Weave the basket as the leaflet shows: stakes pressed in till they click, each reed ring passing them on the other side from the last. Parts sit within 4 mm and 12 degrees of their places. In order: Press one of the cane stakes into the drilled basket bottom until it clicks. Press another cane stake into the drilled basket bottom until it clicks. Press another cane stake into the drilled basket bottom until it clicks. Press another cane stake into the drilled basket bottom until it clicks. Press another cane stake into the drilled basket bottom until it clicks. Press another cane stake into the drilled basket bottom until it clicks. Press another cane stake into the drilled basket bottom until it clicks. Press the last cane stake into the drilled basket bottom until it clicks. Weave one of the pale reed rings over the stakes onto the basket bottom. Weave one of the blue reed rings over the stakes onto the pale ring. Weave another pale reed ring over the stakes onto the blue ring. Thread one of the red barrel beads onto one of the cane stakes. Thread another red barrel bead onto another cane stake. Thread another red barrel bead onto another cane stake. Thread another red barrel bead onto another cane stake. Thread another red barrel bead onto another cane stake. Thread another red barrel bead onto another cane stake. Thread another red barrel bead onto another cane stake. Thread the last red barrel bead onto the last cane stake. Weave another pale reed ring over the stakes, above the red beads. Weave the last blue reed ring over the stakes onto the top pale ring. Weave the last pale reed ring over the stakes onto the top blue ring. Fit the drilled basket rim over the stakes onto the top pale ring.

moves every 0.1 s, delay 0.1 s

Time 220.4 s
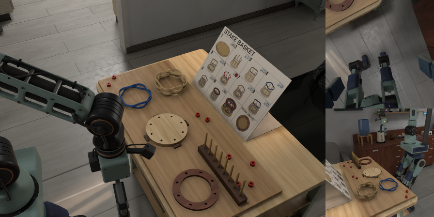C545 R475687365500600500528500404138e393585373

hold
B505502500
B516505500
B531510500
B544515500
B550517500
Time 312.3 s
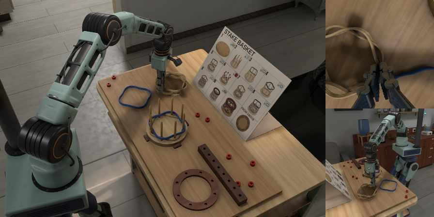C545 R502746537500600500466500406004e457634473

R500483498e494492498
R499473486e491478490
R497468474
R497465464499500500500
R497467459
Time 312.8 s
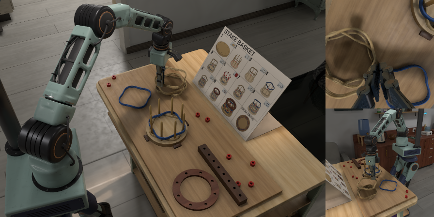C545 R502733529500600501465501406004e454625468

R497469458
R497471457
R497475454499499500500
R496480452
R496489450498500500500
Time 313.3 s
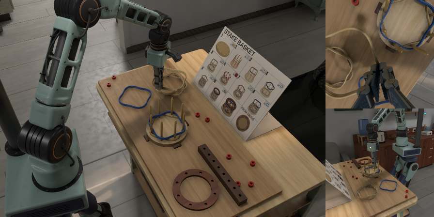C545 R500718505501600501466501406004e448605451

R497496449
R497501448
R496501449
R496502454
R497502461
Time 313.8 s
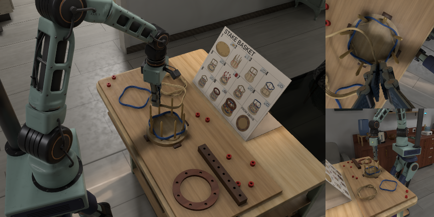C545 R497716478501600500466500406004e443594434

R499504471
R499504481
R500503491
hold
hold
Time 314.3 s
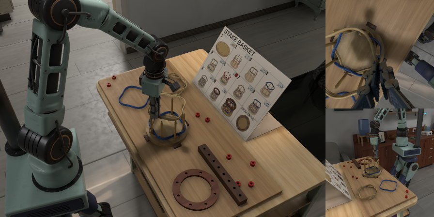C545 R496718466500600499466499406004e442591427

hold
R500502501500500501500
R501505502501501502500
R501508502
R501511501
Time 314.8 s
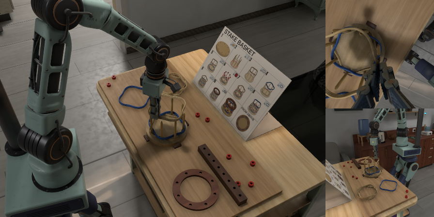C545 R497719467498600500465499406004e443592428

R500513500
R500516500
R500525500
R500532501
R500533501
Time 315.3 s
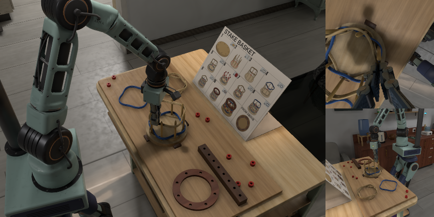C545 R497730467498600500465499406004e447595433

R500528501
R500520501
R500512501
hold
R501501501
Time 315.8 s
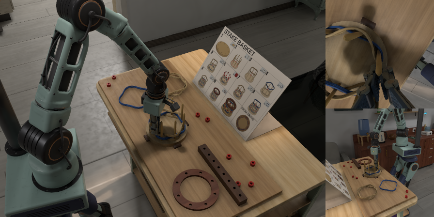C545 R496741467499600500465499406004e453600439

hold
hold
R500500500
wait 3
R500500500500500500510
hold
hold
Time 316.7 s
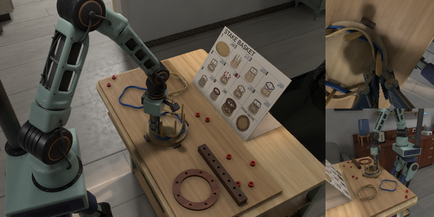C545 R496741467499600500465499406006e453600439

R500500500
hold
hold
R500492500
R500482500
R501472500
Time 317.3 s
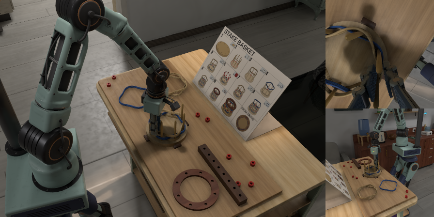C545 R497739467499600500465499406016e452599439

R500465500
R500461500
R503462502500500500518
R516471512
R532482524
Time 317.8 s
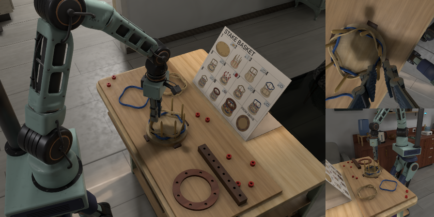C545 R498720468499600501465500406019e444593429

R541493532
R544498534
R543500533
R543501533
R543506533
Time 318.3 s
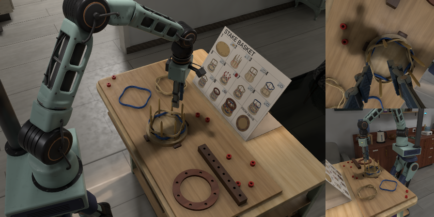C545 R520716485498600499465499406034e455602441

R540514530
R531529524501500498500
R523543518
R516548513
R514546510
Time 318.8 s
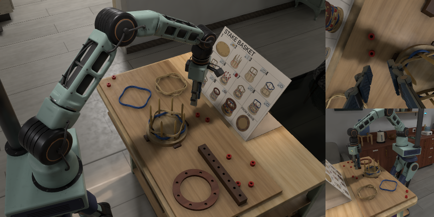C545 R537730498499600499465499406034e470620453

R510535507
R506523505
R503511503
R501504501
hold
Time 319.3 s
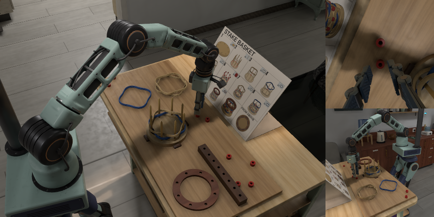C545 R541744501500600500465499406034e477632458

hold
R499506500
R498512500
R498517500
R499517500
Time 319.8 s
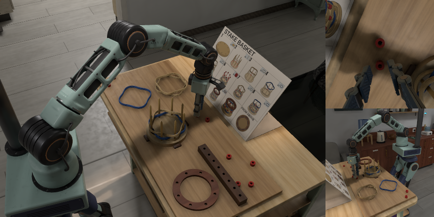C545 R541747501500600500465500406034e477633458

R500512499
hold
hold
R500499500500501500466
hold
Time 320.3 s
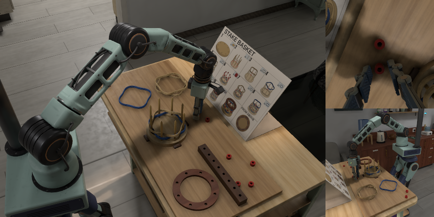C545 R540751500500600500465500406034e478635459

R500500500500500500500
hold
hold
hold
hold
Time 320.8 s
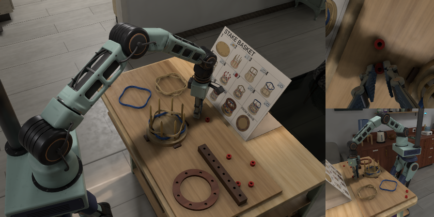C545 R541751501500600500464500407018e478635459

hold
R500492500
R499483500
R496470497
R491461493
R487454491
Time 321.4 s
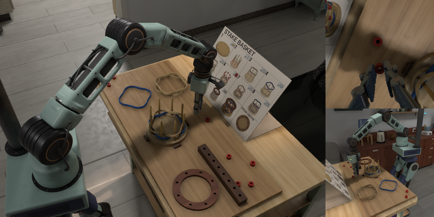C545 R540742500500600500464500407018e476630458

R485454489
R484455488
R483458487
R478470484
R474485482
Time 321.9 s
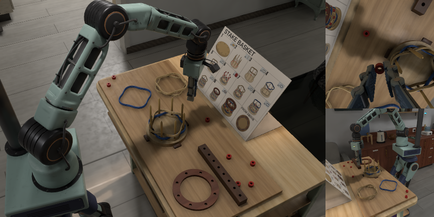C545 R531718493500600501464501407018e465613449

R479498484e483485492
R487504490
R494505496
R498502499
hold
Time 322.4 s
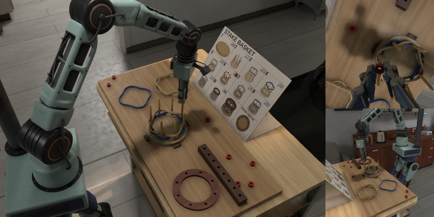C545 R523718487500600500464500407018e458605445

hold
R501504500
R501507499
R501510499
R501510500
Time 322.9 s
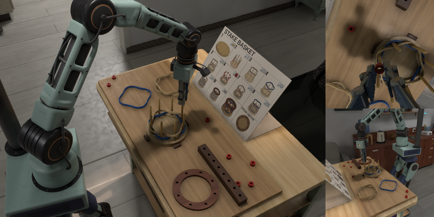C545 R523720487500600500464500407018e459606445

R500511500
R500514500
R500521500
R500527500
R501528500
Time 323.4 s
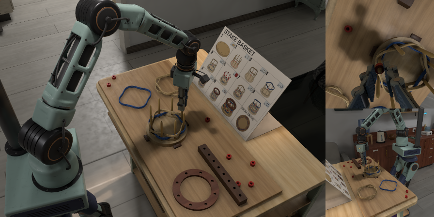C545 R523728487500600500464500407018e461609447

R501523500
R500517500
R500510501
R500505501
hold
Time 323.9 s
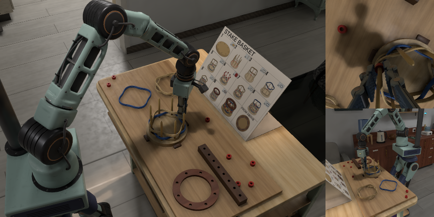C545 R523738487500600500464500407018e464613450

hold
R500500500
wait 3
R500500500500500500510
hold
hold
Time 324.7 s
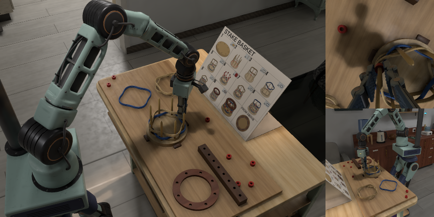C545 R523738487500600500464500407020e464613450

hold
hold
hold
R500488500
R500474500
R500459500
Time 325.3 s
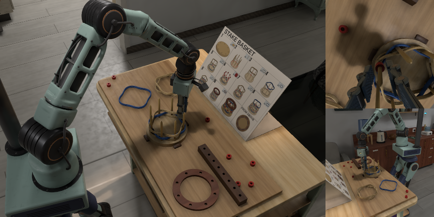C545 R523734487500600500464500407028e464612450

R503453500500500500506
R518463503
R532483507
R537510509
R534528509
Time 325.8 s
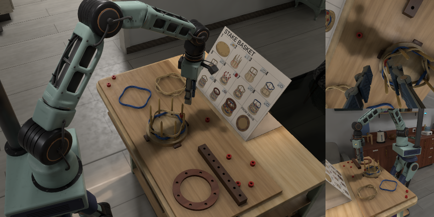C545 R532718489500600500464500407034e463609446

R530538507
R527541506
R525541505
R521536505
R516527504
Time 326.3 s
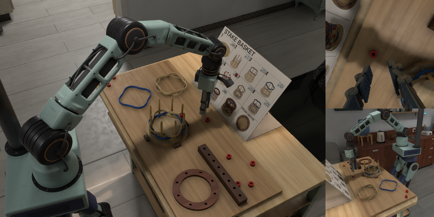C545 R547738493499600499464499407034e477627453

R511518503
R506508501
hold
hold
hold
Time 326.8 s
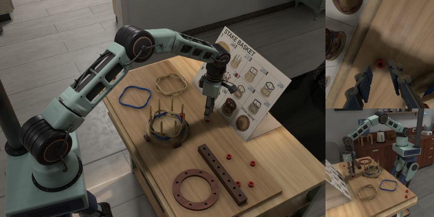C545 R551744494500600500464500407034e482635455

R499507500
R499513500
R500517500
R501517500
R500512500
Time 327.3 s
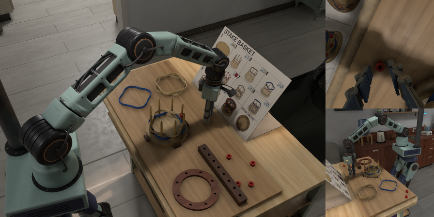C545 R550749493500600500465500407034e483637455

hold
hold
R500499500500500500466
R500500500
hold
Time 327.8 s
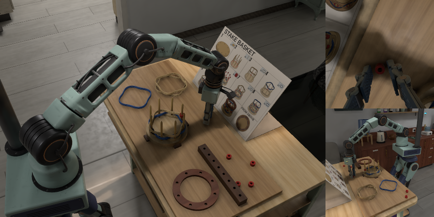C545 R550751493500600500465500406028e483638456

hold
hold
hold
hold
hold
R500492500
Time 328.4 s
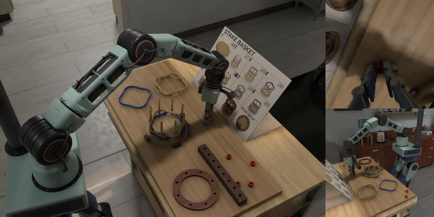C545 R550752493500600500465500407017e483638456

R499482499
R492469494
R483461488
R477456483
R474456480
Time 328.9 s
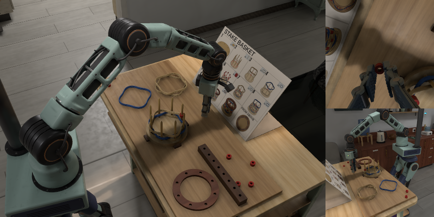C545 R546737490501600501464501407017e479628453

R472458480
R471460479
R469468477
R469481477
R475494481
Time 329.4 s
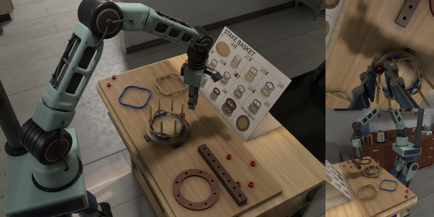C545 R530717479501600501464501407017e463607442

R484503488
R493505495
R497503498
hold
hold
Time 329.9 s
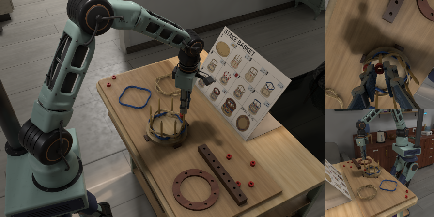C545 R524718474500600500464500407017e458602438

R500503500
R499507500
R499510500
R499511501
R500511500
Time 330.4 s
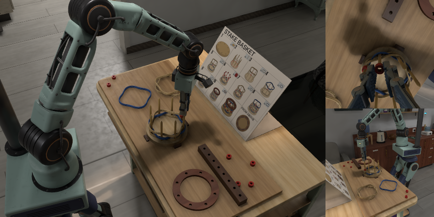C545 R524721474500600500464500407017e459602438

R500513500
R500521500
R500528500
R500528501
R500524501
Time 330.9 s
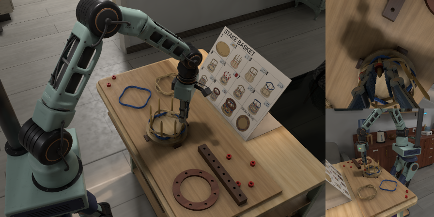C545 R523732474499600500464500407017e462606441

R500516500
R500510500
R500505500
hold
hold
